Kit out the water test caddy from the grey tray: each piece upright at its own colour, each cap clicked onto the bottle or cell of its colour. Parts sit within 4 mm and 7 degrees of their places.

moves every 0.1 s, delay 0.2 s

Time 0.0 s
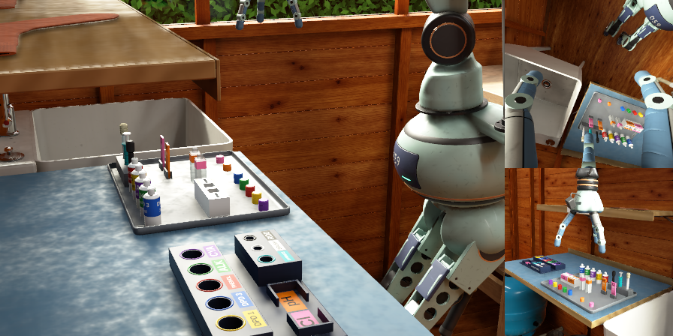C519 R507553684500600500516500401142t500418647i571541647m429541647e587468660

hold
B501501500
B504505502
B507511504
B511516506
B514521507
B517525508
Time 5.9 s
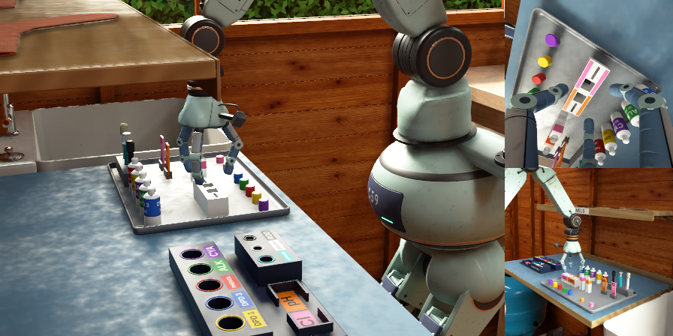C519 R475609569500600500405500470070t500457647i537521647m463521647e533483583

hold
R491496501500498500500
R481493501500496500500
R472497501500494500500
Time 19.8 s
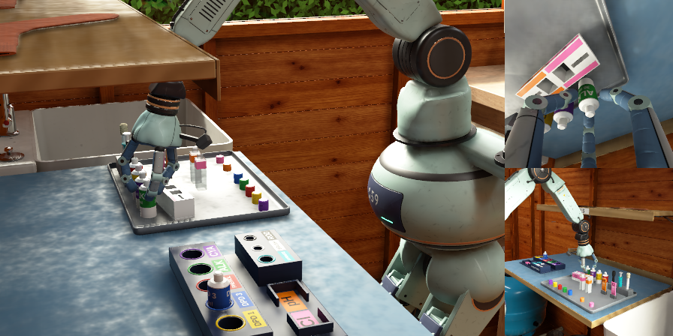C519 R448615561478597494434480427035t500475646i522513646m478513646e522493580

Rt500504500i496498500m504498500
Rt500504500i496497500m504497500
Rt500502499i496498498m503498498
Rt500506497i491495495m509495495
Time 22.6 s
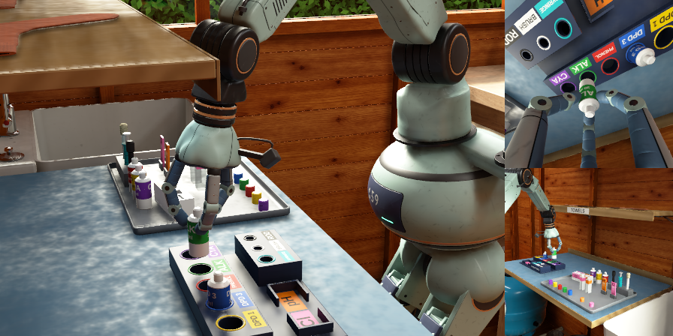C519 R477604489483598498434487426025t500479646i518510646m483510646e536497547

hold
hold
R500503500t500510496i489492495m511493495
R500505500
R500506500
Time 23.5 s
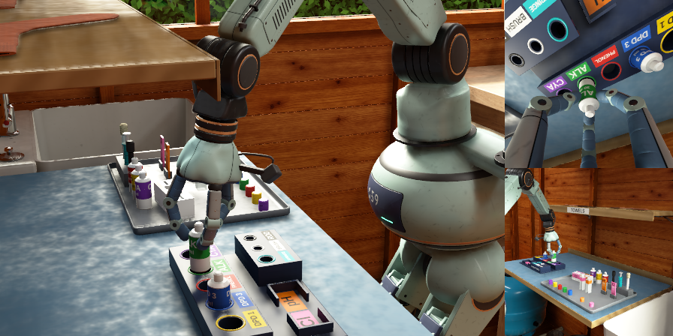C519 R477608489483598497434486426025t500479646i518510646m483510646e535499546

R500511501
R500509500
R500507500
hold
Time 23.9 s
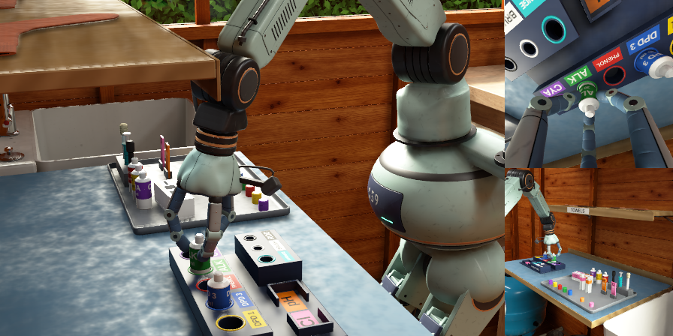C519 R477613489483598497434486426025t500479646i518510646m483510646e534501545

hold
hold
Rt500508497i491495496m508494496
R500499500t500503499i497498499m503498499
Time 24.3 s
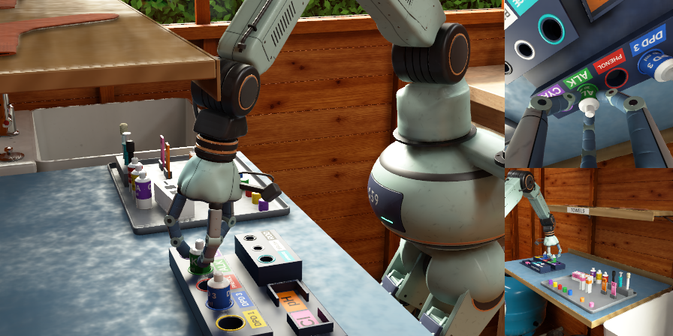C519 R477614489483598497434486426025t500479646i518510646m483510646e534502545

R500498500t500499500i501500500m499501500
R500497500t500497500i503501500m497502500
R500490500t500495500i504502500m496502500
R500482500t500483500i515509500m485509500
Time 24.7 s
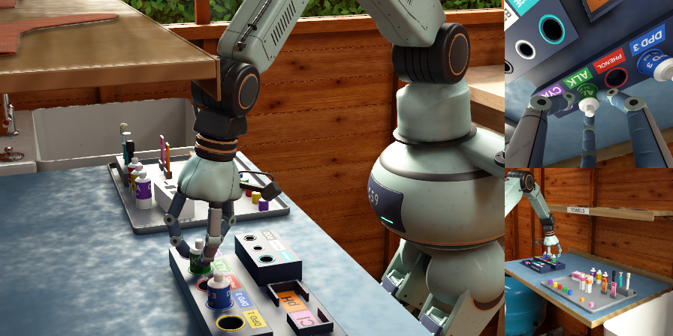C519 R477613489483598497434486426029t500477646i520511646m482511646e534501545

R500477502499501500500t500481500i516510500m483510500
R499476506499505500500t500486500m486508500
R497484514497516499500
R495493523496528498500
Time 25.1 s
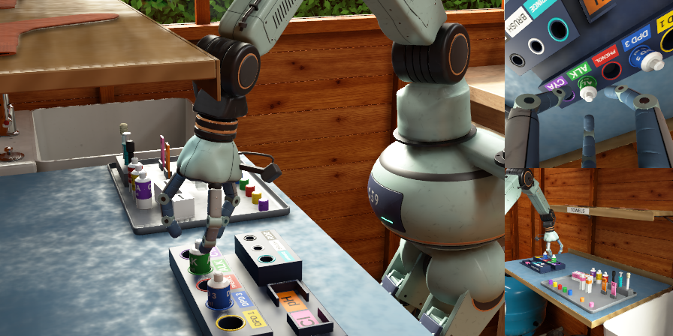C519 R477604490482598497432485429065t500458647i535520647m466520646e536497548

R494498527495533497500i501501500
R494501527495533497500
R494502527495533497500
R494502527495533497500
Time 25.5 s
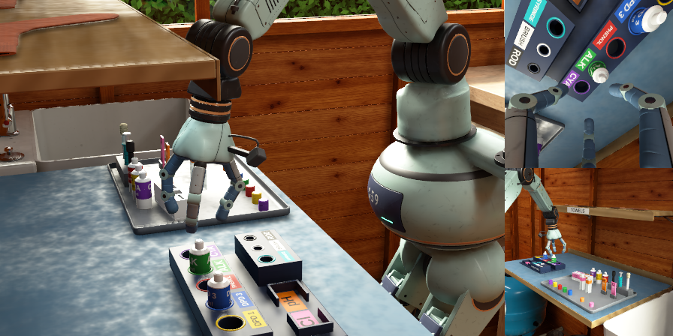C519 R475603501485599497407484468069t500457647i537521646m463521646e535493554

R494502528496534498500
R494502528496534498500
R494502527496534497500
R494502527496534497500
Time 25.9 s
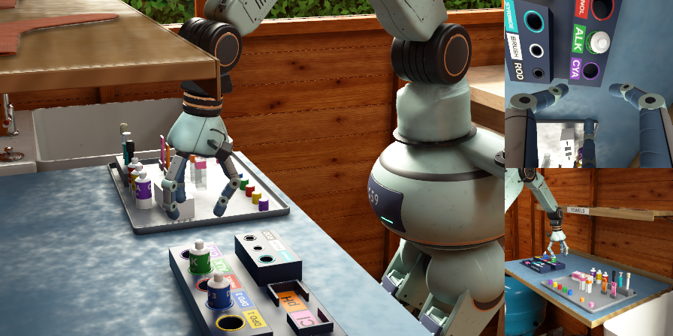C519 R472604513487599497402487518069t500457647i537521646m463521646e534490560

R495503527497534498500
R494502528497534498500
R494502528497533498500
R494502528497534498500
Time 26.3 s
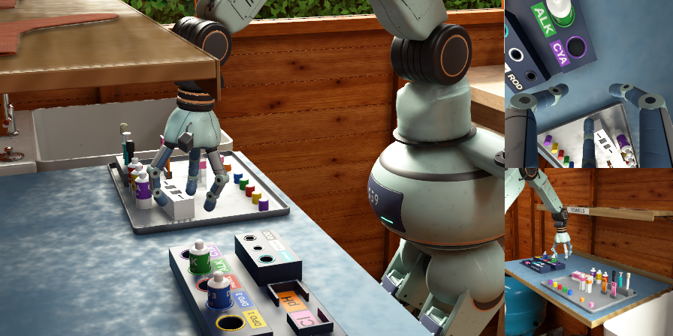C519 R470605525489599498424493565069t500457647i537521646m463521646e533489565

R494503527497534498500
R494503527497534498500
R494502527498534497500
R495502528498534497500
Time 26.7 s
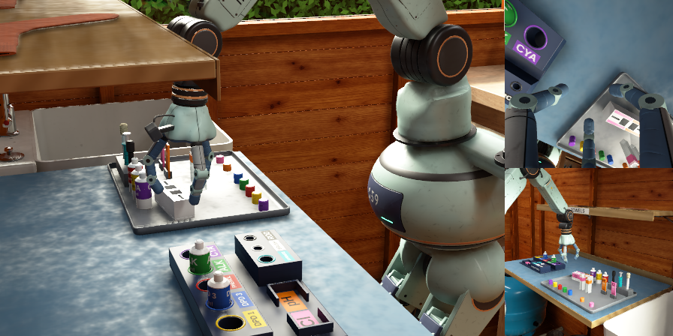C519 R467606537491600498466499594069t500457647i537521646m463521646e531488570

R495502528498534498500
R494502527498534499500
R494502528499534498500
R494502528499534498500
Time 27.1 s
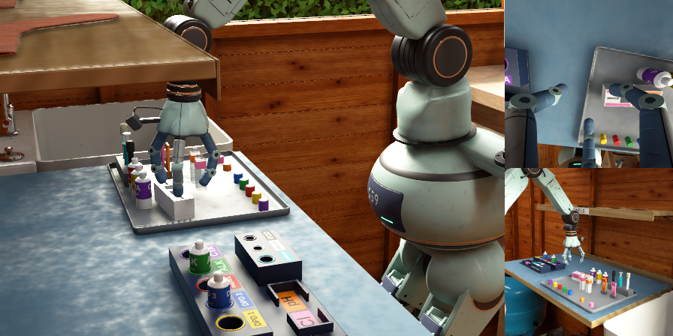C519 R465607549494600498518503598069t500457647i537521646m463521646e530487575

R494503527499533498500
R494503527499534498500
R494504527499534498500
R494505526500533499500
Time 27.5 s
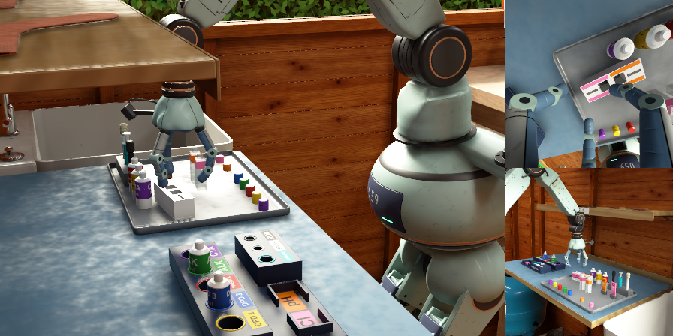C519 R463608561497600499564503577069t500457647i537521646m463521646e528488580

R495509522500527499500
R497512517500519499500
R498508509500510499500
hold
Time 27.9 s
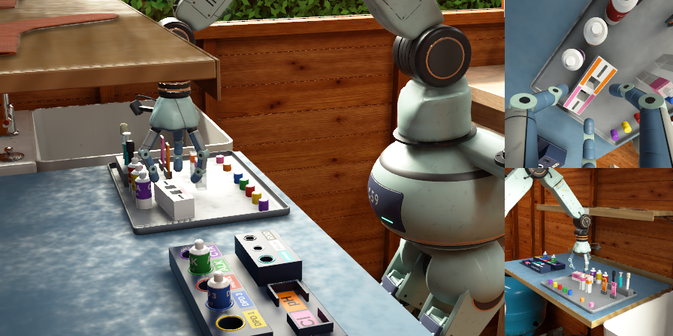C519 R461611571498600499589502545069t500457647i537521646m463521646e524489583

R500500500
hold
R500501500
R501504500
R501509501501500500500
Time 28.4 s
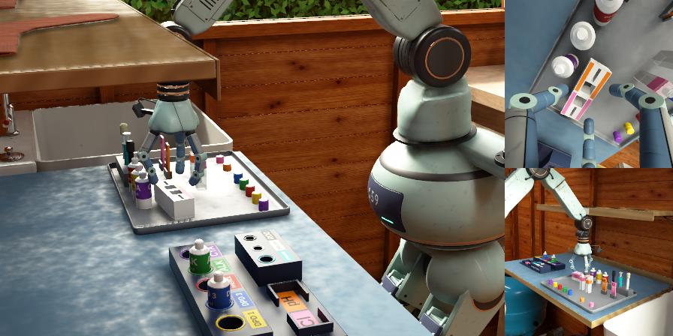C519 R461612572499600499591501542069t500457647i537521646m463521646e524490584

R501513501
R500515500
R500513500
R500510500
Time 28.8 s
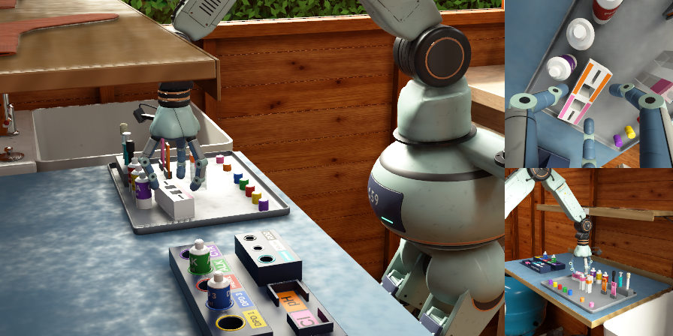C519 R461616572499600500591501542069t500457647i537521646m463521646e521492583

R500506500
hold
hold
hold
